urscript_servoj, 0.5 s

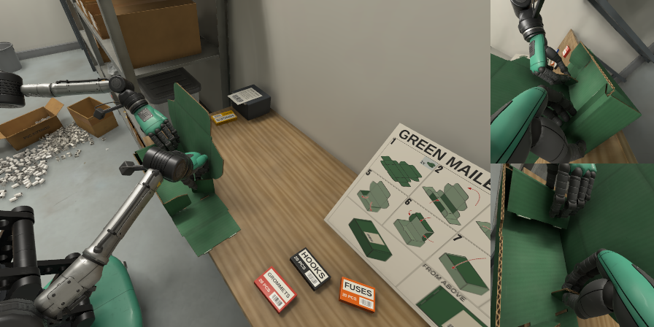R joints 38 30 -37 89 50 -61 -26, 559 -112 846, 14 -6 -99, 59 80 3, 0, tips 15 38 124, 23 50 123, 7 50 125, -11 43 56, -22 42 51. L joints 43 33 -45 81 88 -56 -73, 543 67 851, 27 -22 -94, -3 97 -24, 40, tips 15 -21 124, 21 -76 125, 4 -74 125, -12 -73 121, -27 -75 109. Torso joints 288. Base. Camera 419 -568 1394, 39 58 -72, 83 -56 1
servoj([0.6574, 0.5172, -0.6528, 1.5587, 0.8770, -1.0656, -0.4493]) # right
rq_move(255) # right
set_thumb([0.015, 0.038, 0.124]) # right
set_index([0.023, 0.050, 0.123]) # right
set_middle([0.007, 0.050, 0.125]) # right
set_ring([-0.011, 0.043, 0.056]) # right
set_little([-0.022, 0.042, 0.051]) # right
servoj([0.7519, 0.5686, -0.7893, 1.4193, 1.5345, -0.9710, -1.2734]) # left
rq_move(149) # left
set_thumb([0.015, -0.021, 0.124]) # left
set_index([0.021, -0.076, 0.125]) # left
set_middle([0.004, -0.074, 0.125]) # left
set_ring([-0.012, -0.073, 0.121]) # left
set_little([-0.027, -0.075, 0.109]) # left
set_torso([0.288])
set_base([0.000, 0.000, 0.0000])

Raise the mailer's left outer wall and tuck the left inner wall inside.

servoj([0.6566, 0.5108, -0.6575, 1.5390, 0.8820, -1.0640, -0.4557]) # right
set_thumb([0.024, 0.068, 0.109]) # right
set_index([0.020, 0.038, 0.118]) # right
set_middle([0.004, 0.033, 0.114]) # right
set_ring([-0.010, 0.043, 0.056]) # right
set_little([-0.021, 0.041, 0.051]) # right
servoj([0.8386, 0.5499, -0.9234, 1.4552, 1.2622, -0.9997, -1.0815]) # left
rq_move(204) # left
set_thumb([0.015, -0.029, 0.123]) # left
set_index([0.021, -0.071, 0.125]) # left
set_middle([0.004, -0.071, 0.125]) # left
set_ring([-0.012, -0.069, 0.121]) # left
set_little([-0.027, -0.071, 0.109]) # left
set_base([0.000, 0.000, 0.0002])
